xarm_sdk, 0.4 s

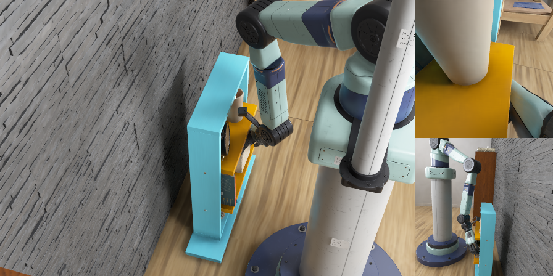R 307 347 236, -20 52 -83, 97 1 -23, 96, tips 16 -15 122, 21 102 125, 4 100 125, -12 101 122, -27 96 107. Camera -894 64 1608, 65 21 -73, 29 -96 -2
arm.set_servo_cartesian([306.6, 346.6, 236.2, -164.5, -30.3, 82.4])
arm.set_gripper_position(850)
arm.move_thumb(16.5, -15.0, 121.5)
arm.move_index(21.5, 102.1, 125.4)
arm.move_middle(4.1, 100.2, 125.4)
arm.move_ring(-12.4, 101.1, 121.7)
arm.move_little(-27.4, 96.0, 106.5)

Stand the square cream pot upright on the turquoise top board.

arm.set_servo_cartesian([305.6, 327.2, 237.6, -164.7, -30.2, 82.5])
arm.set_gripper_position(770)
arm.move_thumb(12.1, 9.9, 125.7)
arm.move_index(20.8, 88.5, 128.3)
arm.move_middle(4.7, 87.0, 125.3)
arm.move_ring(-12.5, 95.3, 122.5)
